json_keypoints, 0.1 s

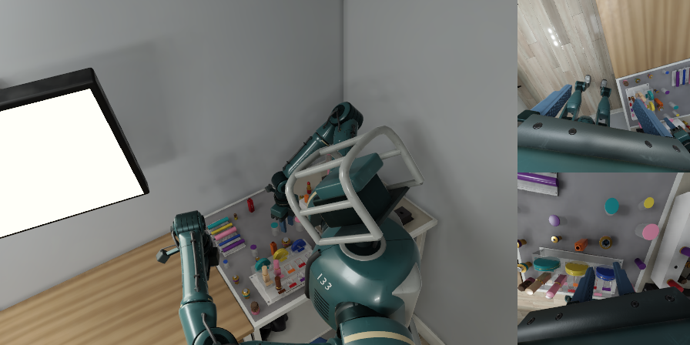R 212 -453 138, 1 1 -100, -61 -79 -1, 33. L 415 -38 385, 0 0 -100, 0 -100 0, 110. Base. Camera 163 624 1253, 9 -78 -62, -99 -1 -13
{"right": {"points": [211.4, -454.1, 258.3, 228.5, -431.6, 138.6, 195.7, -473.6, 137.9]}, "left": {"points": [415.1, -38.0, 505.3, 415.1, -103.1, 385.4, 415.0, 26.9, 385.3]}, "base": [0.0, 0.0, 0.000]}

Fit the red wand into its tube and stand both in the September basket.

{"right": {"points": [161.7, -483.3, 255.3, 171.8, -457.5, 135.6, 152.0, -507.0, 135.1]}, "left": {"points": [414.9, -38.2, 505.3, 414.9, -103.2, 385.3, 414.8, 26.8, 385.3]}, "base": [-0.1, -0.1, 0.000]}
